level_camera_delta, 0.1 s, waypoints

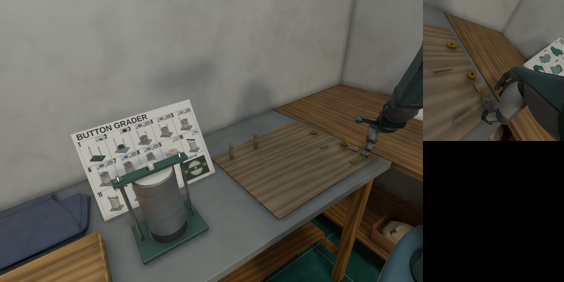R 517 530 736, -13 99 8, 52 0 85, 19, tips 17 23 106, 17 71 108, 6 44 74. Base. Camera 586, -6 51 86, 99 11 0

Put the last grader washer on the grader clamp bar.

R503512500501500500499t500501500i500500500m500500500 B500500500
